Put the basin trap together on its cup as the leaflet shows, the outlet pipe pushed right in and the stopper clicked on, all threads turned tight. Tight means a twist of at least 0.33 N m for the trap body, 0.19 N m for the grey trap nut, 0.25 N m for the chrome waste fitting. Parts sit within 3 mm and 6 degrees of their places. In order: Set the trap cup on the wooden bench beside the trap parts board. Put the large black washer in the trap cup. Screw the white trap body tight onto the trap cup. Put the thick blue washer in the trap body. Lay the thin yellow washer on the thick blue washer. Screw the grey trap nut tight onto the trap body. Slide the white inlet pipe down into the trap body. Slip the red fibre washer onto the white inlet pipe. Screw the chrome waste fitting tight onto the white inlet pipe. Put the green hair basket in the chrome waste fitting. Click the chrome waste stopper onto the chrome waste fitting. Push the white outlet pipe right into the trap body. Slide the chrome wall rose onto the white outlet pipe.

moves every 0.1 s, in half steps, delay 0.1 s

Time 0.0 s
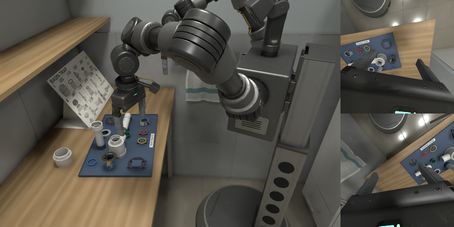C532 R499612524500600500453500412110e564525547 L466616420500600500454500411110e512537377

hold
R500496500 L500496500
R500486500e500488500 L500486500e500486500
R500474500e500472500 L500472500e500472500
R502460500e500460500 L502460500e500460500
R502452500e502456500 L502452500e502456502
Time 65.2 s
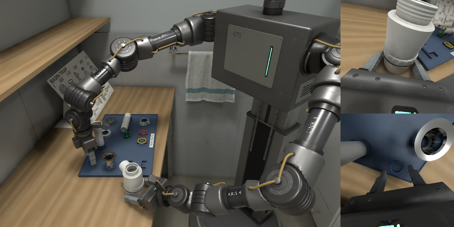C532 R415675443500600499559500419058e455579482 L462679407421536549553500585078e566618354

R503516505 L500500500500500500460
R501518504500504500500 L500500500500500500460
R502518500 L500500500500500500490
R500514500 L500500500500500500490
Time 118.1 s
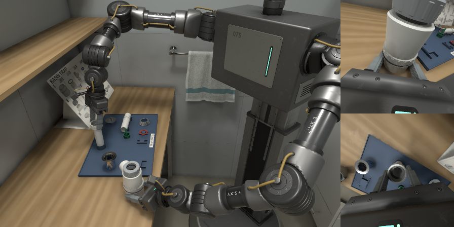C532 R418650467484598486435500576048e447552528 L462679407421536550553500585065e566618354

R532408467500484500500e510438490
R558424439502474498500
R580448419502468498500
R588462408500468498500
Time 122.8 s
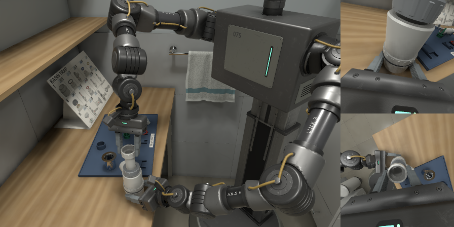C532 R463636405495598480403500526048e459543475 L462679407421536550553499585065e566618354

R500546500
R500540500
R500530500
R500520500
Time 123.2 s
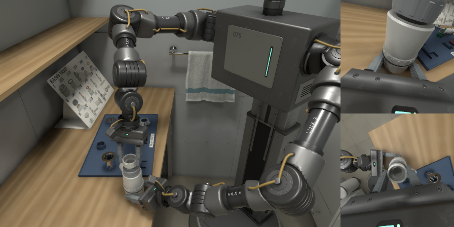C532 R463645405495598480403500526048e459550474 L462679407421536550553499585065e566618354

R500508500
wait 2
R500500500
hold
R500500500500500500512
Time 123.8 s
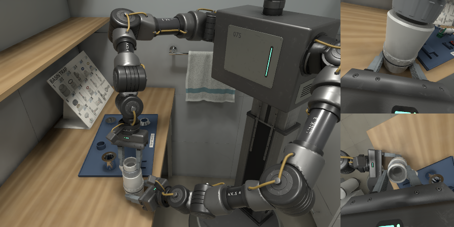C532 R463648405495598480403500525048e459552473 L462679407421536550553499585065e566618354

hold
hold
hold
R501484504
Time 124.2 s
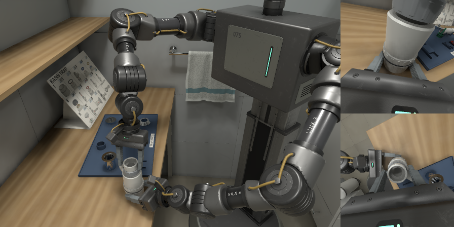C532 R463648405495598480403500525060e459552473 L462679407421536550553500585065e566618354

R502458511
R504448535498498500500
R504460576496492499500
R502486610496490499500
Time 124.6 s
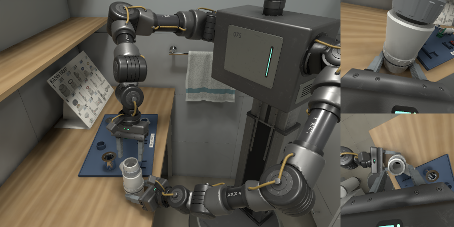C532 R464641410495598479403500524060e458547477 L462679407421536550553500585065e566618354

R499510628494490499500e460494619
R500526630494490499500e465510624
R500534630496490499500
R503540629496492499500
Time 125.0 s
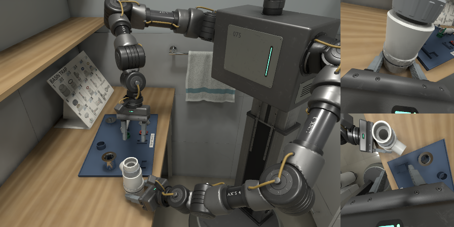C532 R464643435496597474401501517060e450545501 L462679407421536550553500585065e566618354

R501542628496492501500
R501546628496492501500
R501548628496492499500
R501552626496492499500e526558655
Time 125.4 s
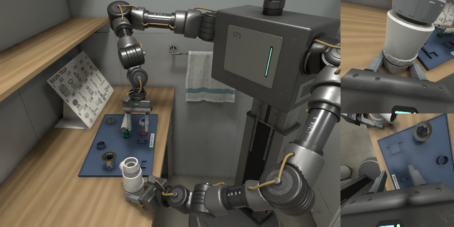C532 R464652462497596471401501511060e447554528 L462679407421536550553500585065e566618354

R500554622494490501500
R499560614496490501500e551562644
R500562598496492501500
R499560569496494501500
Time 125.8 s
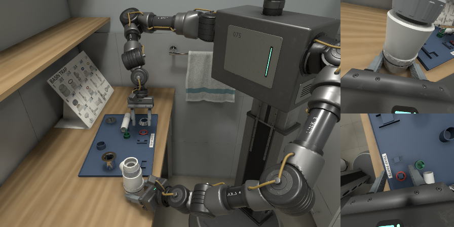C532 R464663486499595468400501505060e455566559 L462679407421536549553500585065e566618354

R500554535498494502500
R501538508
R500518498
hold
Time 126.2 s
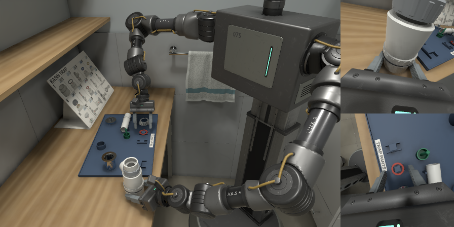C532 R465673493500594466400500502060e460572568 L462679407421536550553500585065e566618354

hold
R501506496498500500491
R499514494
R499518492
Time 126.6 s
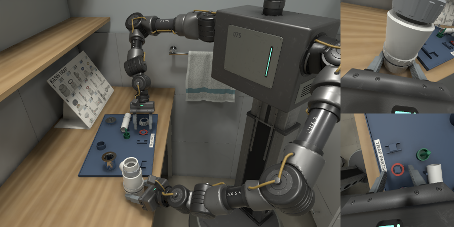C532 R465674492500594466400500502059e460573568 L462679407421536550553500585065e566618354

R499518492
R501516494
R501512496
hold
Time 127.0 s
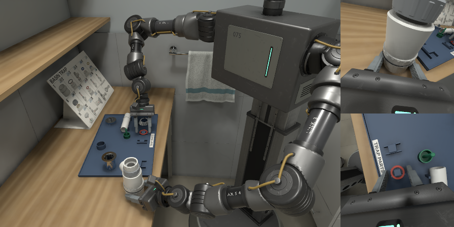C532 R464677491500594466400500502051e459575565 L462679407421536550553500585065e566618354

hold
hold
R500500500500500500484
hold
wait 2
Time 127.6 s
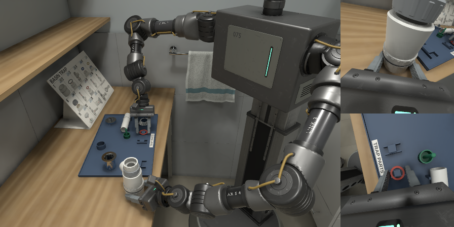C532 R464678491500594465400500502038e458575565 L462679407421536550553500585065e566618354

R500484498
R501460496500498500496
R500438476500494500500
R496430442502486500500
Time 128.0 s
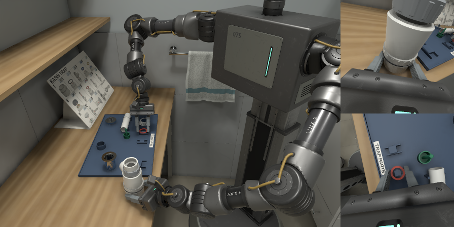C532 R464674490500594465400500501038e459573566 L462679407421536550553500585065e566618354

R494430409502480500500
R492438389502478500500e453460392
R492448380502478500500
R490454376502480500500
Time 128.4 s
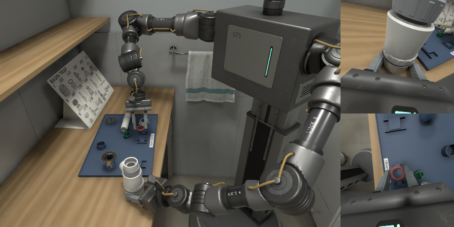C532 R463661475504594466401500489038e452567552 L462679407421536550553500585065e566618354

R493456375500480500500
R493458375500480500500
R492458377498480500500
R491458374498480500500e501470386
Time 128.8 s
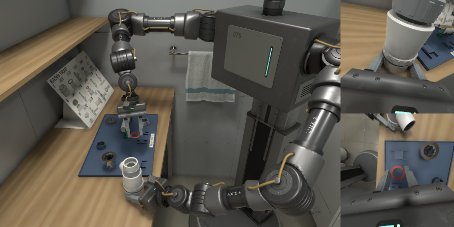C532 R461652449509594468403500475038e446561527 L462679407421536550553500585065e566618354

R491460382498482500500e508472392
R493462393498484502500e515474399
R494466411498486502500
R496474434500490500500
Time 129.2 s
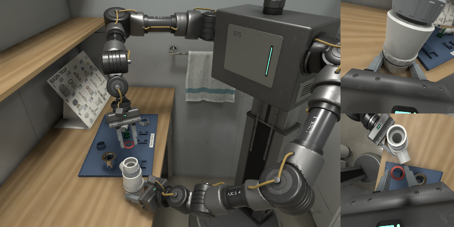C532 R460644425513594468407500462038e447555505 L462679407421536550553500585065e566618354

R497482461500494500500
R499492484
hold
hold
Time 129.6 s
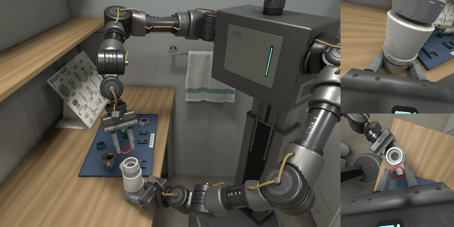C532 R459640415514594469409500458038e450553495 L462679407421536550553500585065e566618354

R500500500
hold
R503502492
R510504479
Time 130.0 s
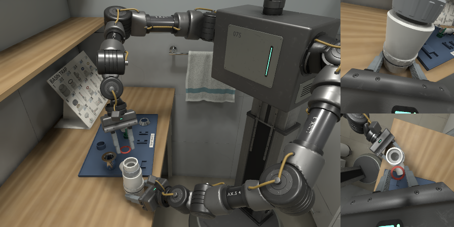C532 R459640415514594469409500458038e450553495 L462679407421536550553500585065e566618354

R517506464
R522506457
R522508459
R516508470
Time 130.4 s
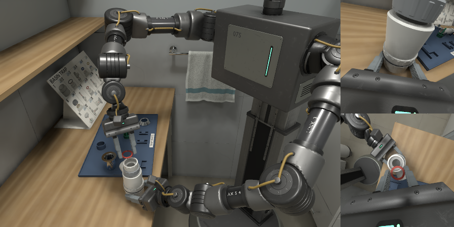C532 R462641409515594469409500458038e451554489 L462679407421536550553500585065e566618354

R509508483
R503506492
hold
R500504500
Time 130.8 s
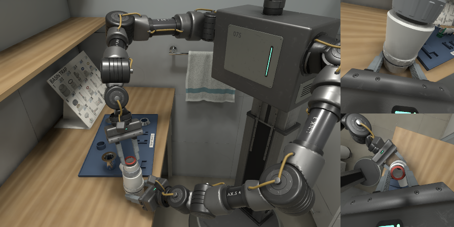C532 R464643405514594469409500458038e453555485 L462679407421536550553500585065e566618354

R500504500
hold
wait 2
R502500500500500500532 L500500500500500500527
hold
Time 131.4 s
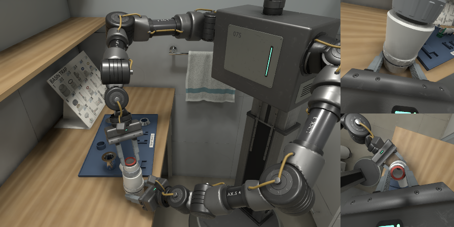C532 R464643405514594469409500458038e453556485 L462679407421536550553500585065e566618354

hold
hold
hold
hold
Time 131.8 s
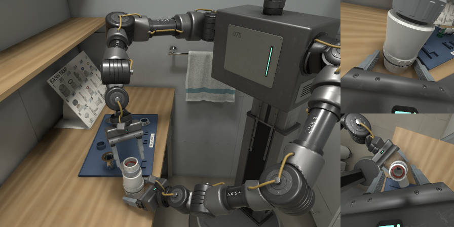C532 R464643405514594469409500458070e453556485 L462679407421536550553500585092e566618354

R497488506500498500500
R491470515502496502500
R475468534507490507500
R453488556512480512500
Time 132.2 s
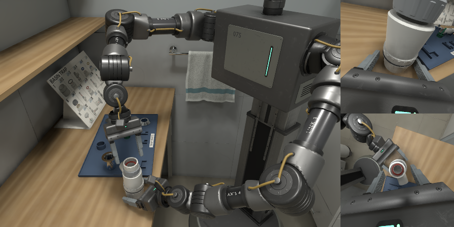C532 R463640407514594470410499456070e453554486 L462679407421536550553500585092e566618354

R435518576517474515500 L500486502502500502500
R428540582519470516500 L498462502503500505500
R426552582519470516500 L498430500506500511500
R427560578520470514500 L498402498511500516500
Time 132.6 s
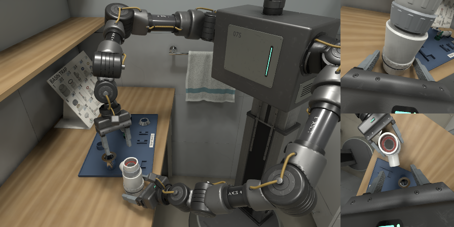C532 R452643420509598482419496442070e452550489 L462676407420534550553499585092e567617353

R434562569520472514500 L498392500513500519500
R447562557518476511500 L498394502513500519500
R464556540513482508500e499540492 L498410502509500516500
R482548523507488505500e499536494 L500432502506500511500
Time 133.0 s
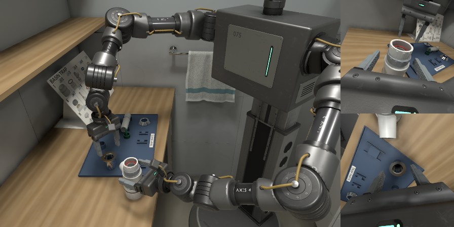C532 R438656435502600497433499426070e452554489 L462653407417519552553499585092e570613346

R492532509504494503500e501524492 L500458500505500507500
R498514500 L500482500
R502504500
hold
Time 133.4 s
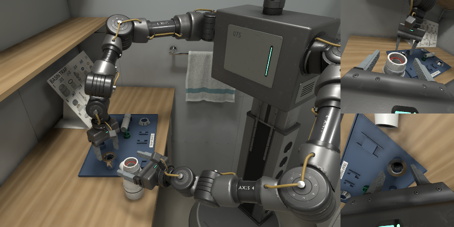C532 R436662437500600500436500423070e452559487 L462646407416514552553499585092e571610344

hold
hold
hold
R500512500 L500500500500500500460
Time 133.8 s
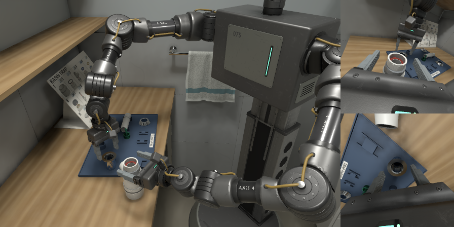C532 R436662437500600500436500423070e452559487 L461646407416514552553499585092e571610344

R500524500 L500500500500500500460
R502534500 L500500500500500500460
R500534500 L500500500500500500460
R502530500 L500500500500500500460
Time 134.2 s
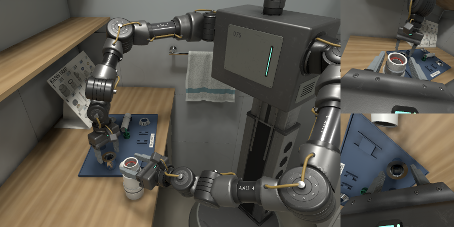C532 R436667437500600500436500423070e452562487 L461646407416514552553499585058e571610344

R500520500 L500500500500500500460
R500510500 L500500500500500500490
R500504500 L502500500500500500490
L502500500500500500490
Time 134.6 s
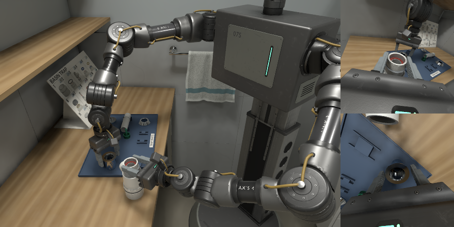C532 R436671437500600500436500423070e452566486 L461646407416514552553499585047e571611344

hold
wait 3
R500500500502500500460
R500500500502500500460
R502500500500500500460
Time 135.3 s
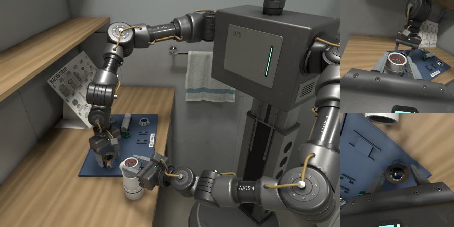C532 R436671437500600500436500423068e452566485 L462646407416514552553499585047e571611344

R500500500500500500460
R500500500500500500490
R500500500500500500490
R500486500500500500490
R500464500
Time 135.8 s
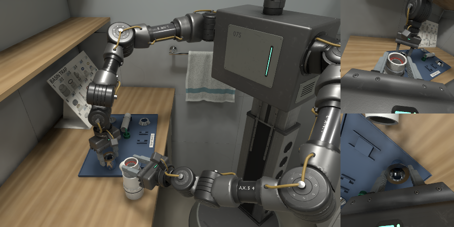C532 R436671437500600500436500423057e452566485 L462646407416514552553499585047e571611344

R503436492500494500500
R512416480500486500500
R523408462500474500500
R536414439500464500500
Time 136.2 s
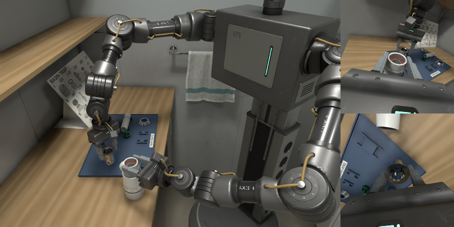C532 R437660435500600500440500420057e452557486 L462646407416514552553499585047e571611344

R542420424500460500500 L500500500
R546426417500460500500
R543432421500462500500
R539438430500466500500
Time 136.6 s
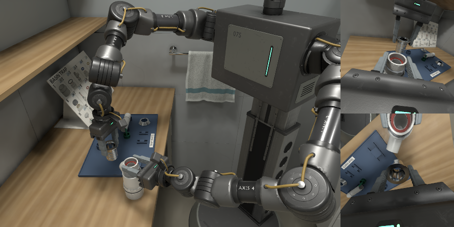C532 R445643421500600500463500407057e458546476 L462646407416514552553499585047e571611344

R531446445500474500500
R521460461500482500500
R513474476500490500500
hold
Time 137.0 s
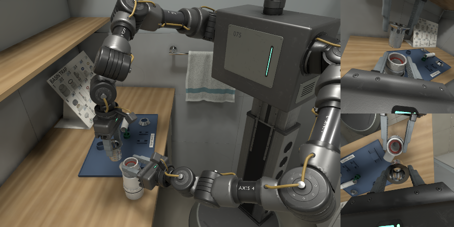C532 R451632409500600500481500402057e466539466 L462646407416514552553499585047e571611344

hold
hold
hold
R517500497
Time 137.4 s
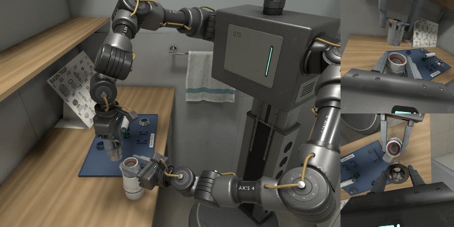C532 R452631408500600500483500401057e467538465 L462646407416514552553499585047e571611344

R534502494
R546506492
R548508493
R540508493
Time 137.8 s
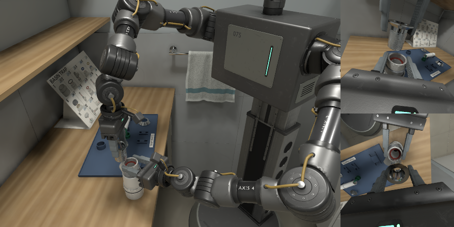C532 R457632407500600500483500401057e468538465 L461646407416514552553499585047e571611344

R527506495
R514508499
R506508499
R502506500
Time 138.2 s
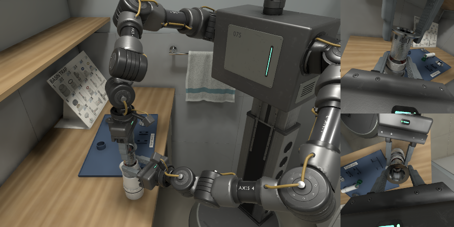C532 R463633406500600500483500401057e468539463 L462646407416514552553499585047e571611344

R502506500
R502506500
R500506500
R500506500
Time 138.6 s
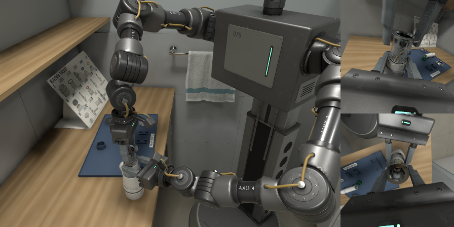C532 R464635406500600500483500401057e468540463 L462646407416514552553499585047e571611344

hold
R500502500
hold
hold
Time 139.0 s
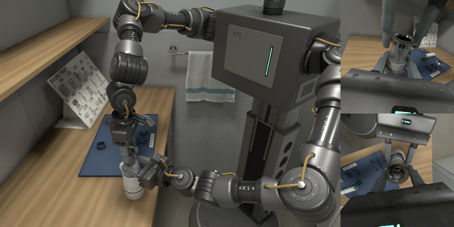C532 R464636406500600500483500401057e468541463 L462646407416514552553499585047e571611344

R500500500500526500500
R500500500500554500500
R500500500500584500500
R500500500500606500500
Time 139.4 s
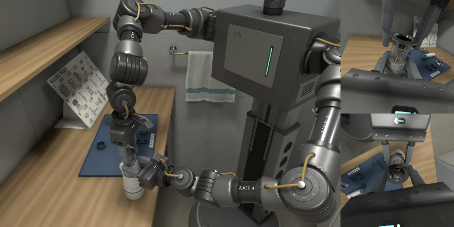C532 R464636406500600500466500406057e468542463 L462646407416514552553499585047e571610344

R500500500500616500500
R500500500500620500500e495512503
R500500500500620500500e497504504
R500500500500620500500e500500500
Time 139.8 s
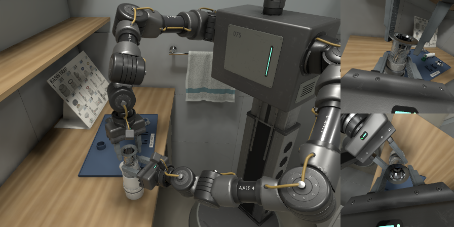C532 R464636406500600500410500457057e466546464 L462646407416514552553499585047e571610344

R500500500500618500500e500500500
R500500500500618500500e500502500
R500500500500618500500e500502500
R500500500500620500500e500502500 L500500500500500502500
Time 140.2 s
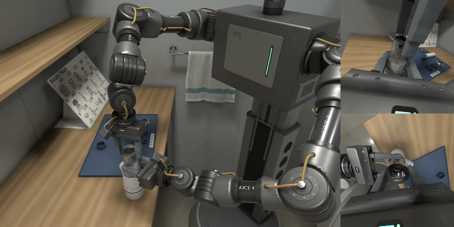C532 R464636406499600500408499538057e466546464 L462646407416515552553499585047e571610344

R500500500498620500500e497500504
R500500500498620500500e500498500
R500500500498618500500e498504502
R500500500500618500500e500500500
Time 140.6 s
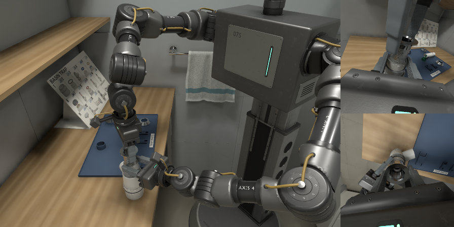C532 R464636406499600500467500594057e466547464 L461646407416515552553500585047e571610344

R500500500500620500500e500500500
R500500500500620500500e500500500
R500500500498618500500e497500504
R500500500498618500500e498502502
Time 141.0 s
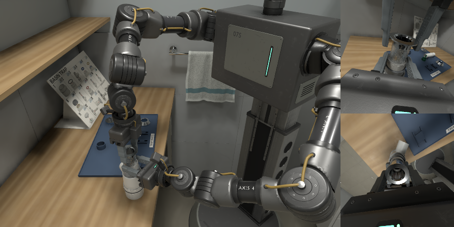C532 R464636406500600500548500588057e466547464 L462646407416514552553499585047e571610344

R500500500500618500500e500500500
R500500500500620500500e500502500
R500500502500620500500e500500500
R500500502500618500500e500496502
